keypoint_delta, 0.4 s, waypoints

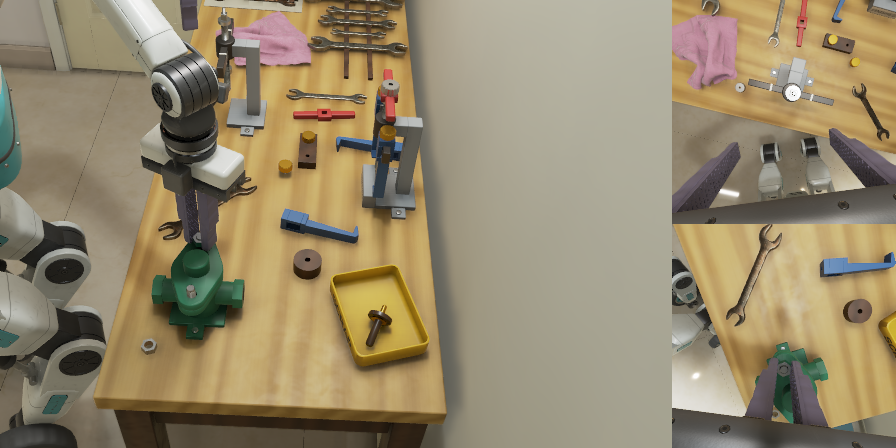R -140 761 675, 0 100 0, 89 0 -45, 18. L -216 626 1076, 0 100 0, 37 0 -93, 128. Base. Camera 863, 5 73 68, 100 -7 0

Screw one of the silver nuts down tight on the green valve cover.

R500500500530500502470500497 L500500500
